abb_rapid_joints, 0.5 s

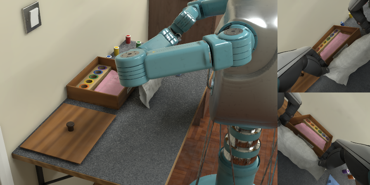R joints 72 34 -81 134 32 -104 91, 413 -101 123, -1 0 -100, 100 -4 -1, 0, tips 14 36 125, 17 50 125, 4 51 125. L joints 88 32 -96 130 38 -91 97, 426 78 122, 0 0 -100, -100 5 0, 0, tips 15 -37 125, 18 -50 125, 5 -47 125. Torso joints 277. Base. Camera -9 1256 845, 30 -80 -53, -93 -36 1
T_ROB_R: MoveAbsJ [71.5,34.4,-80.8,134.3,31.9,-103.6,90.5], vmax, fine, tool0;
T_ROB_R: g_MoveTo 0.0;
T_ROB_R: Set_thumb [13.8,36.5,124.7];
T_ROB_R: Set_index [17.2,49.9,125.2];
T_ROB_R: Set_middle [4.0,51.0,125.3];
T_ROB_L: MoveAbsJ [87.7,32.0,-96.5,130.1,38.3,-91.2,97.0], vmax, fine, tool0;
T_ROB_L: g_MoveTo 0.0;
T_ROB_L: Set_thumb [14.9,-36.8,124.9];
T_ROB_L: Set_index [17.8,-50.0,125.3];
T_ROB_L: Set_middle [5.1,-47.4,124.6];
Set_torso [276.9];
Set_base [0.0,0.0,0.0];

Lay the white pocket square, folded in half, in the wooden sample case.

T_ROB_R: MoveAbsJ [76.9,34.0,-76.5,131.9,39.5,-103.5,87.0], vmax, fine, tool0;
T_ROB_R: Set_thumb [17.1,57.1,117.6];
T_ROB_R: Set_index [19.4,36.6,119.7];
T_ROB_R: Set_middle [4.6,44.7,121.9];
T_ROB_L: MoveAbsJ [92.0,32.4,-91.9,129.3,45.4,-92.8,94.8], vmax, fine, tool0;
T_ROB_L: Set_thumb [17.0,-58.3,117.0];
T_ROB_L: Set_index [19.2,-35.9,119.3];
T_ROB_L: Set_middle [4.6,-43.2,122.4];
Set_base [-0.1,0.1,0.0];
